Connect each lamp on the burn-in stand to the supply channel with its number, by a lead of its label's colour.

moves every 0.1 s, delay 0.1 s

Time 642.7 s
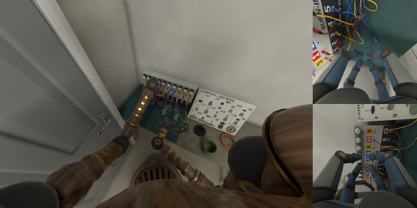C554 R533671360543500590436571531036t500472679i528500678m500528679r472500679e583670229 L483682393483594530560534428020t500520679i519500679m500480679r481500679e448659289 E490554

L500507497497482499500e505493509
L500509497497483499500
L500514497496484500500
L500520498494485501500
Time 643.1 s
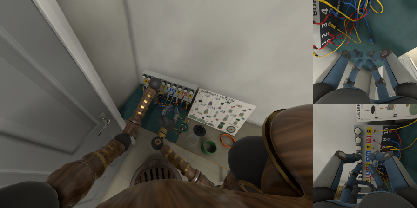C554 R533671360543500590436571531036t500472679i528500678m500528679r472500679e583670229 L483687392477595520578530445020t500520679i519500679m500480679r481500679e451657293 E490554

L500526499492485502500
L500531500490486503500
L501530501491489503500
L500526501492491502500
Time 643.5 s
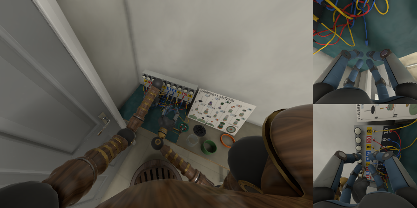C554 R533671360543500590436571531036t500472679i528500678m500528679r472500679e583670229 L483699391471596501587527460020t500520679i519500679m500480679r481500679e456652299 E490554

L499519499494494501500
R499499498 L499511499497496501500
L499505499
hold
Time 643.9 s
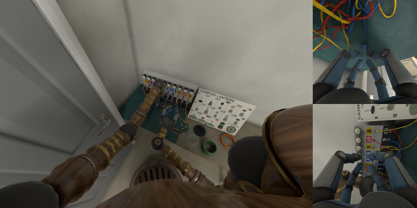C554 R533671360543500590436571531036t500472679i528500678m500528679r472500679e583670229 L483707391468594491590527466020t500520679i519500679m500480679r481500679e459647304 E490554

hold
L499499499500500500500
hold
hold
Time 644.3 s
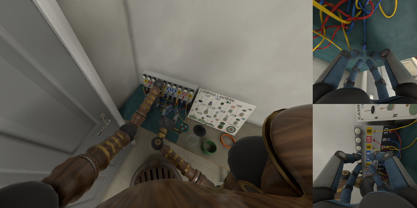C554 R533671360543500590436571531036t500472679i528500678m500528679r472500679e583670229 L483707391468594491590527466020t500520679i519500679m500480679r481500679e459647304 E490554

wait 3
L499498498
hold
R499499498 L499499499
hold
L499499499
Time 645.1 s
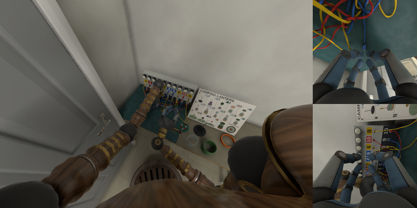C554 R533671359543500590436571531036t500472679i528500678m500528679r472500679e583670229 L483707391468594491590527465020t500520679i519500679m500480679r481500679e459647304 E490554

L498502498499500500500
L496508497497500500500
L494514497496501501500
L491518497496501502500
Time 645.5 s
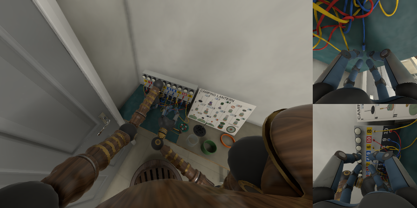C554 R533671359543500590436571531036t500472679i528500678m500528679r472500679e583670229 L482710390468594488590526464020t500520679i519500679m500480679r481500679e459647304 E490554

L490518498497501502500
R499499499 L491515500
L493511500
L496507499500500499500
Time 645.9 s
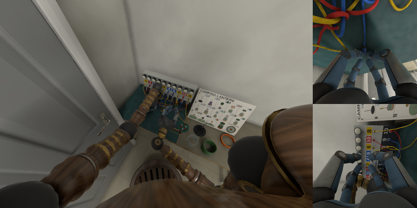C554 R533671359543500590436571530036t500472679i528500678m500528679r472500679e583670229 L478717390466593485589527462020t500520679i519500679m500480679r481500679e460645306 E490554

L499503499
L500500499500500500500
hold
hold
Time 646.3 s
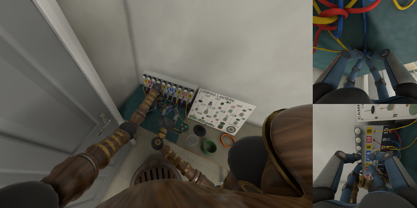C554 R533671359543500590436571531036t500472679i528500678m500528679r472500679e583670229 L478719390466593484589526462020t500520679i519500679m500480679r481500679e459645306 E490554

Lt500496500i494500499m500505500r505500500
hold
Lt500496501i494500500m500505500r506500500
Lt500495500i494501500m500506500r506500500
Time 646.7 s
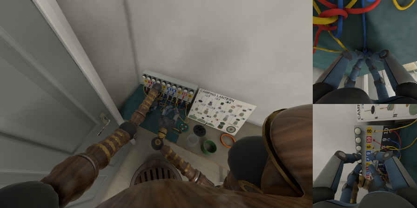C554 R533671359543500590436571531036t500472679i528500678m500528679r472500679e583670229 L478719390466593484589526462014t500518679i516499679m500484679r485500679e459645306 E490554

L499500499t500500499i493501499m500505500r506500500
Lt500501499i491502498m500506499r507500499
Li490502499m500507499r508500501
Li490502500m500508500r509500500
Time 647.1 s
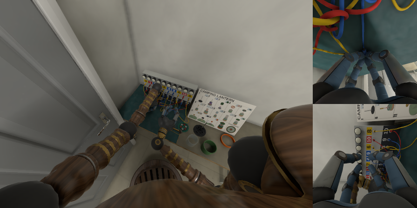C554 R533671360543500590436571531036t500472679i528500678m500528679r472500679e583670229 L478719390466593484589526462011t500518679i513498681m500488680r490500681e459645306 E490554

Li489502498m500509500r509499498
Lt500497499m501511498r508499497
Lt500493496i485502491m501514490r513498493
Lm501515489
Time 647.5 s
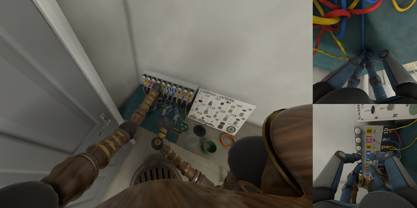C554 R533671360543500590436571531036t500472679i528500678m500528679r472500679e583670229 L478718391466593485589526462011t500518680i510498684m499488684r493503682e459645306 E490554

Lt500493497i485502493
hold
hold
hold
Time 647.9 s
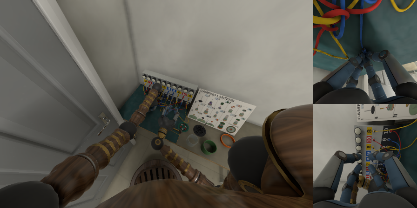C554 R533671360543500590436571531036t500472679i528500678m500528679r472500679e583670229 L478718390466593485589526462010t500517679i510498683m498488682r497503681e459645306 E490554

hold
hold
L499499499
hold
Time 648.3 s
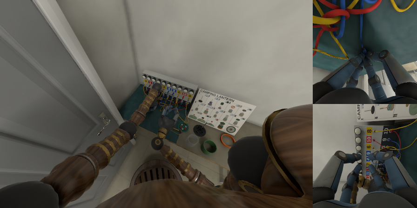C554 R533671360543500590436571531036t500472679i528500678m500528679r472500679e583670229 L478718390466593484589526462010t500517679i510497684m498488682r497503681e459645306 E490554

Lt500493497i485503491
Lt500493496i485502489m502516491r508497492
L499499499t500492496i484502488m502518490r509497491
Lt500491495i484502489m503519489r510497490
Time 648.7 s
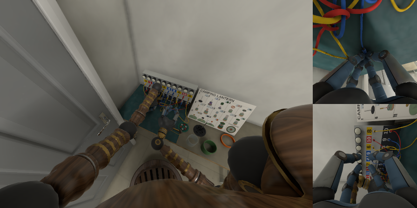C554 R533671360543500590436571531036t500472679i528500678m500528679r472500679e583670229 L478718390466593484589526462009t500517679i509498682m497488682r496503681e459645306 E490554

Lt500491495i481502492m504520489r516497493
Lt500490495i480502492m504521488r518497493
hold
L500501498t500494496i487502492m503514491r510497494
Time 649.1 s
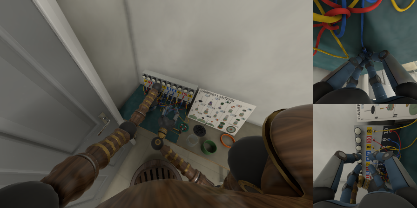C554 R533671360543500590436571531036t500472679i528500678m500528679r472500679e583670229 L478718391466593484589526462008t500516679i508498683m497488682r495503682e459645306 E490554

L500502497t500499498i501502495m503501495r492497500
Lt500503500i511502497m503493497r486497498
Lt500503500i511502497m503493498r483498500
L499500499i511502499m502495500r490499499
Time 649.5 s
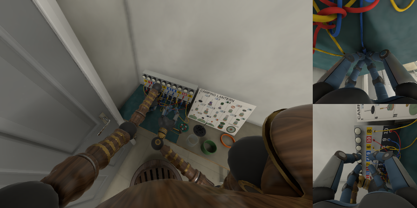C554 R533671360543500590436571531036t500472679i528500678m500528679r472500679e583670229 L478719390466593484589526462014t500518678i513499679m499484678r488501680e459645306 E490554

hold
Lt500501501i502501500
Lt500500501
L499497499i499500500
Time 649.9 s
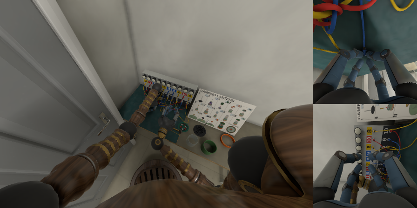C554 R533671360543500590436571531036t500472679i528500678m500528679r472500679e583670229 L478719390466593484589526462019t500520679i520500678m500481679r481500679e459645306 E490554

hold
hold
hold
hold
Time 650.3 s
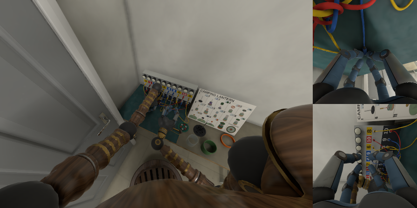C554 R533671359543500590436571531036t500472679i528500678m500528679r472500679e583670229 L478718390466593484589526462019t500520679i520500678m500481679r481500679e459646306 E490554

hold
L500500499500497500500
L500501500500495500500
L500500500
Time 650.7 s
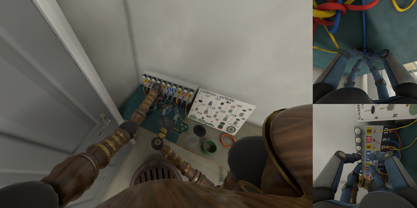C554 R533671360543500590436571531036t500472679i528500678m500528679r472500679e583670229 L478719390466593483590526465019t500520679i519500678m500481679r481500679e460645306 E490554

hold
hold
Lt500494500i496500501m500505500r506500500
hold
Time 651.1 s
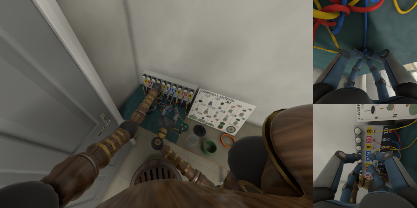C554 R533671359543500590436571531036t500472679i528500678m500528679r472500679e583670229 L478719390467593483590526466018t500519679i519500678m500481679r481500679e460644307 E490554

Lt500499500i495500500m500506500r506500500
Lt500501499i499500499m500506500r507500499
Lm500506500r506500499
Lm500506499r506500499
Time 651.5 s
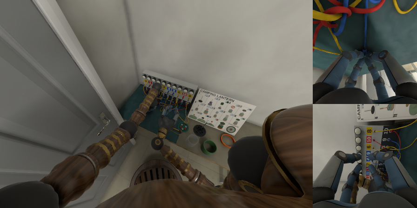C554 R533671359543500590436571531036t500472679i528500678m500528679r472500679e583670229 L478719390467593483590526466010t500517679i517499680m500487680r488501680e460644307 E490554

Lm500508501r507499501
Lm499508501r508499501
Lt500499499i498501499m499509498r509498498
Lt500494497i491501496m499513491r512498491
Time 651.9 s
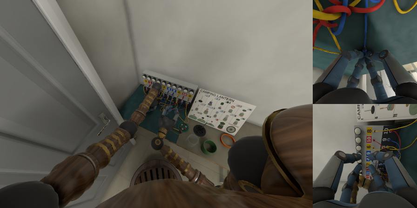C554 R533671359543500590436571531036t500472679i528500678m500528679r472500679e583670229 L478719390467593483590526466007t500517679i518499679m502491683r491502683e460644307 E490554

Lt500493497
Li491500495m497511491r511497491
Lt500494497i491500495m498512491r512497492
Lt500496501i499500501m498507500r507498500
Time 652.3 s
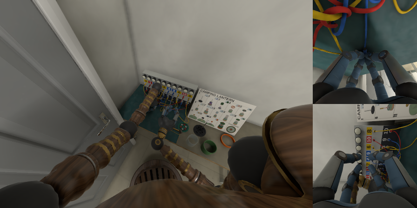C554 R533671359543500590436571531036t500472679i528500678m500528679r472500679e583670229 L478719390467593483590526466004t500515678i515500678m502492680r492502680e460644307 E490554

Li501500501
Lt500495500
Lt500492499
hold
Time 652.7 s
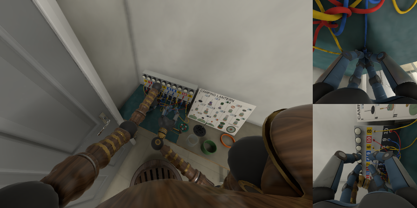C554 R533671360543500590436571531036t500472679i528500678m500528679r472500679e583670229 L478718390467593483590526466003t500514681i517500679m503492683r492502683e460644307 E490554

Lt500490498
Lt500489498
Lt500482490i481500489m497524487r525500486
Lt500471480i464500476m496542471r545501470
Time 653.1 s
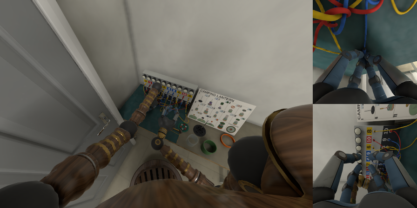C554 R533671360543500590436571531036t500472679i528500678m500528679r472500679e583670229 L479718391467593483590526466000t500509683i518500680m504493682r490498683e460644307 E490554

Lt500463470i452500462m496555454r557503453
Lt500464471i453499462m495553455r556503454
Lt500464472m494551457
hold
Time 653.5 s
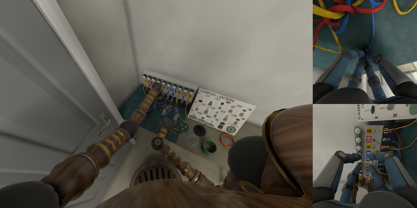C554 R533671360543500590436571531036t500472679i528500678m500528679r472500679e583670229 L478718391467593483590526466000t500509681i518503680m506498680r494496682e460644307 E490554

hold
L499499499
hold
hold
hold
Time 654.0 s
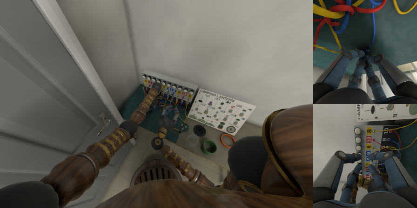C554 R533671360543500590436571531036t500472679i528500678m500528679r472500679e583670229 L478718391467593483590526466000t500509681i518504680m507498680r494496682e460644307 E490554

Lm493549458r554504455
Lm493549458
Lm493549458
Lm493549458
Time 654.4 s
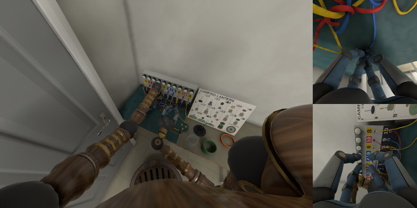C554 R533671360543500590436571531036t500472679i528500678m500528679r472500679e583670229 L478718391467593483590526466000t500509681i518504680m507498680r494496682e460644307 E490554

Lt500465473i453496462m495548459r552504456
Lt500476482i464496475m495533475r538504472
Lt500497494i485496491m496505492r509504490
Lt500510499i500496498m496481501r488504497
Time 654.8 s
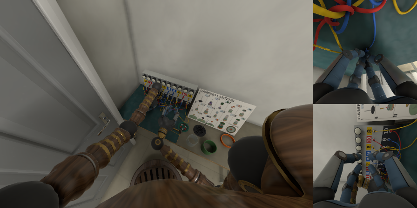C554 R533671360543500590436571531036t500472679i528500678m500528679r472500679e583670229 L478718391467593483590526466000t500509680i518504680m507498680r494496682e460644307 E490554

Lt500509499i501496499m496479502r484504499
Lt500509501m496486501r491503499
Lt500504501m497495500
Lt500501500m498500498
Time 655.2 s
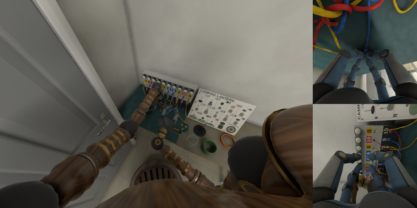C554 R533671359543500590436571531036t500472679i528500678m500528679r472500679e583670229 L478718391467593483590526466019t500520679i519500678m502481680r481500680e460644307 E490554

hold
Lm499500500
L499498499
L500496498
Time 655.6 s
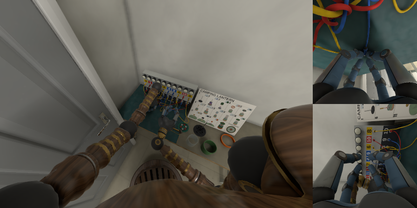C554 R533671359543500590436571531036t500472679i528500678m500528679r472500679e583670229 L478718391467593483590526466019t500520679i519500679m500481679r481500679e460644307 E490554

L502493497
L506484496502501499500
L508476497504501498500
L507477498505502498500
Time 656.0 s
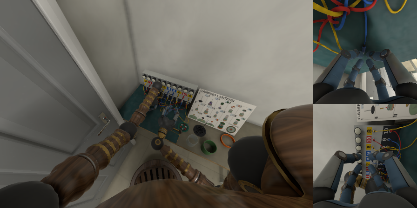C554 R533671359543500590436571531036t500472679i528500678m500528679r472500679e583670229 L480713390468593485590526466019t500520679i519500679m500481679r481500679e460646306 E490554

L505481499504502498500
L502490499502501499500
hold
L499499499
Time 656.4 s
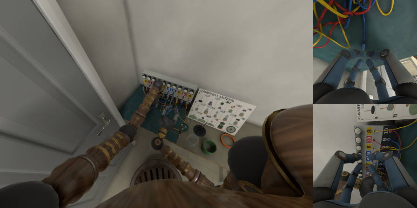C554 R533671360543500590436571531036t500472679i528500678m500528679r472500679e583670229 L482707390469595491590526465019t500520679i519500679m500481679r481500679e459648303 E490554

hold
L499500499
L498506499498502501500
L497512499497503502500
L494517499496504502500
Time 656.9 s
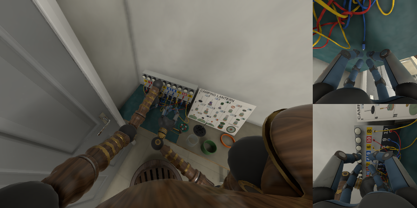C554 R533671360543500590436571531036t500472679i528500678m500528679r472500679e583670229 L482708390469594490590526464019t500520679i519500679m500481679r481500679e459648304 E490554

L492519499496505502500
L491517500
L492513501
L495508500
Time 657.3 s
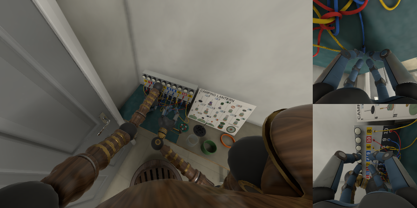C554 R533671359543500590436571530036t500472679i528500678m500528679r472500679e583670229 L479716390465593486587526458019t500520679i519500679m500481679r481500679e459646305 E490554

L499504499500500500500
L500501499
hold
Lm500501499r502500499
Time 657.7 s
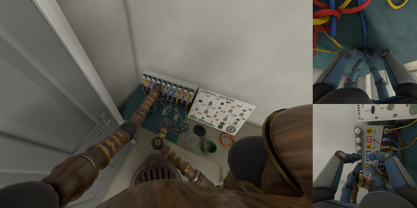C554 R533671359543500590436571531036t500472679i528500678m500528679r472500679e583670229 L478719390465593486587526458019t500520679i519500679m500481679r481500679e460646305 E490554

Lt500495500i495500500m500506499r506500499
Lm500505500
Lt500495500i495500500m500504500r505500500
Lt500501499i494500499m500505500r505500500
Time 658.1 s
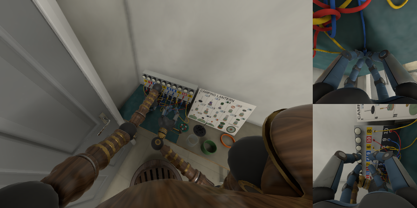C554 R533671359543500590436571531036t500472679i528500678m500528679r472500679e583670229 L478719390465593486587526458013t500517679i517500679m500484679r485500679e459646305 E490554

Lt500502499i493501499m500505500r505500500
L499500499i493501499m500505500r505500500
Li493501499m500506499r507500500
Li492501499m500508500r508499500
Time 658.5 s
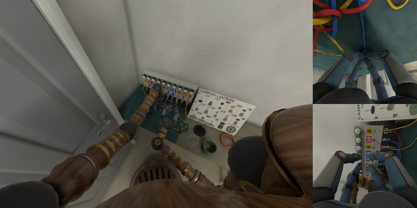C554 R533671360543500590436571531036t500472679i528500678m500528679r472500679e583670229 L478719391465593486587526458010t500518679i513499680m500488680r489501680e459646305 E490554

Li490501500m500509500r509499499
Li489501499m500510498
Lt500493497i483501489m500519490r516498491
Lt500481489i466501473m501538475r534498477
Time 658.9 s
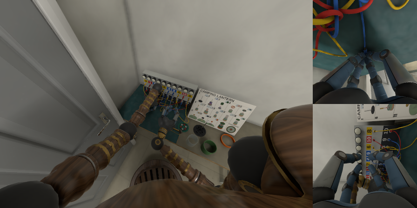C554 R533671360543500590436571531036t500472679i528500678m500528679r472500679e583670229 L478718391465593487587527458011t500518679i511499684m499488684r492502683e459646306 E490554

Lt500471480i454501456m501552457r547497459
Lt500470479i452500455m501553454r550497457
Li453500457
Lt500492496i480500488m502522487r519496489
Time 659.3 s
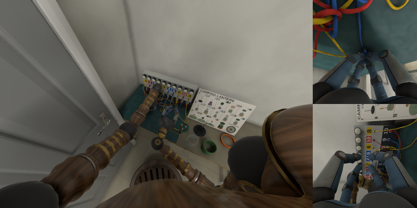C554 R533671360543500590436571531036t500472679i528500678m500528679r472500679e583670229 L478719391465593486587526458004t500515677i508500680m498491683r495504681e459646306 E490554

Lt500481487i464501473m502540471r536496473
Lt500472480i453500458m502552455r549496457
Lt500472479
L500499498
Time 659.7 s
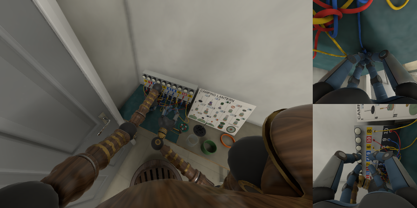C554 R533671360543500590436571531036t500472679i528500678m500528679r472500679e583670229 L478719391465593486587526458005t500515677i508499680m498491683r495504681e459646306 E490554

L501497498501500499500
L502493498502500499500t500475482i456501462m502549460r545496462
L504489497503500499500t500480487i463501471m502542469r538496471
L506487496503502498500t500481488i464501472m502541470r537497472
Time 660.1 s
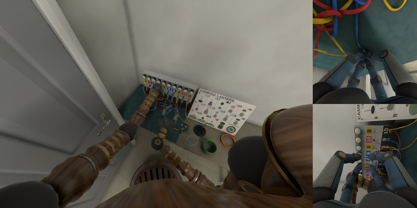C554 R533671359543500590436571531036t500472679i528500678m500528679r472500679e583670229 L479717390466593488587526458004t500515677i508499680m498491683r495503681e459647304 E490554

L506486495504504498500t500486492i471501481m502533479r529497481
L507485496504507499500t500488493i475501483m502530481r526496483
L508487496503510500500t500486492i472500481m502532479r528496481
L507488496503513500500t500486491i471500479m502531476r527496478
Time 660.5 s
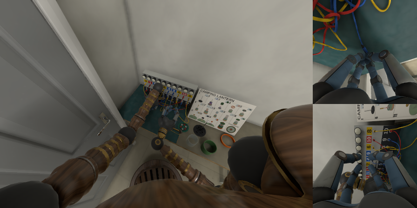C554 R533671360543500590436571531036t500472679i528500678m500528679r472500679e583670229 L482711389468594495585527454005t500515677i508500680m498491683r494504681e458651300 E490554

L507489496503516500500t500485491i470500478m502532475r528496477
L505492497502513500500t500484490m503533474r529496476
Lt500484490i470500477r531497476
L499500499500501500500t500484490i469500477m503535474r532497476
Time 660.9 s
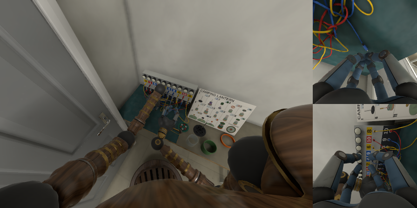C554 R533671360543500590436571531036t500472679i528500678m500528679r472500679e583670229 L485707389468595506574529439004t500514677i507500679m497490681r493503680e456655295 E490554

Lt500483489i468500476m503536473r533497475
Lt500486491i472500479m504532476r529497478
R503499497 Lt500490493i480500484m504524481r522498483
R507499495 Lt500501499i499500494m504505492r502499493
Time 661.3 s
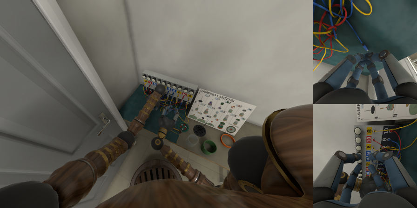C554 R533671360543500590436571531036t500472679i528500678m500528679r472500679e583670229 L485707389468594506573529438004t500514676i506500679m496490681r493503680e456655295 E490554

R512499492 Lt500510502i516501500m505488498r485498499
R516499490 Lt500504503i511501501m505493499r490498501
R519499490 L499499499500499500500t500506502i513500503m503489501r487499503
R519499490 L499499499501497499500m500494501
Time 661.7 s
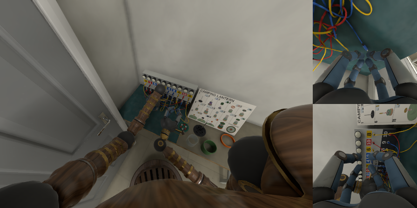C554 R539671357543500590436571530036t500472679i528500678m500528679r472500679e587668225 L485707389468594506573529438018t500521678i517500677m501483678r484501677e456655295 E490554

R515500491 L499499499501493498500t500502500i504500500r496500500
R511500493 L498499498501491498500i499500500m499500500r500499500
R506499496 L498499498501488498500t500497498i493500496m499506496r507499496
L498499498501486497500t500501500i500500501m499500500r501500500
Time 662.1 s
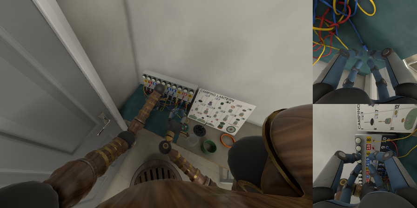C554 R546671354543500590436571530036t500472679i528500678m500528679r472500679e592664220 L485707389469595504579528445026t500523678i522500679m501477679r478501679e456655295 E490554

L498499498501485497500t500500499i499500499m500502499r502500499
L498499498501484497500t500489495i484500492m500516492r515500492
L498499498500485497500t500478487i468500478m500531479r531500479
L498498498499486498500t500474483i464500471m500536472r536500471
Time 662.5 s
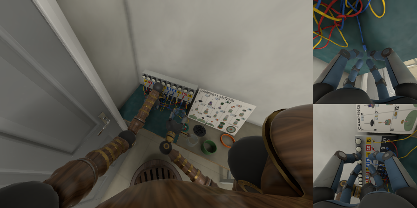C554 R546671353543500590436571530036t500472679i528500678m500528679r472500679e593664220 L485707388473596499591525466016t500519676i516500676m500484676r485500676e457654296 E490554

L498499499498488500500t500507506i511499507m500490507r489499507
L499499500497491500500t500509504i509500505m500491505r491500505
L499499499497494501500t500509505i511500506m500489506r489500506
L499499499497497501500t500501501i502500501m500498501r498500501
